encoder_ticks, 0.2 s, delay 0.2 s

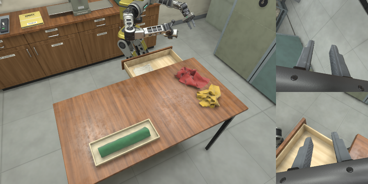R joints 93 65 -93 110 -59 51 -63, 449 -151 1008, 18 71 -68, 97 0 26, 37. L joints 55 47 -53 110 -130 63 -44, 555 148 973, 66 -34 -67, -71 0 -71, 31. Torso joints 392. Base. Camera 716 -1511 1845, -26 59 -76, 91 41 1
3108,2793,991,3297,1372,2629,1333,37,2677,2581,1451,3301,570,2770,1550,31,392,0,0,2048

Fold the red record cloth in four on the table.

3107,2792,991,3296,1373,2630,1333,37,2677,2581,1451,3300,570,2769,1549,31,392,4,0,2021
